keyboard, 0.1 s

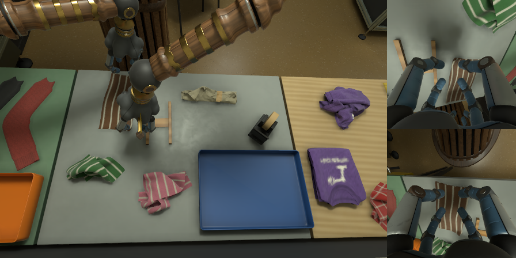R -234 707 560, -22 98 -1, 69 15 -71, 54, tips 0 -37 179, 36 0 178, 0 37 179, -37 0 178. L -169 707 315, -28 96 0, -60 -18 -78, 54, tips 0 37 179, 37 0 179, 0 -36 179, -36 0 179. Base. Camera 800, 6 93 37, 100 -7 0

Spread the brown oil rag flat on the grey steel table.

R> a16 r2 s4 l2 L> d1 r2 w5 l2 x1
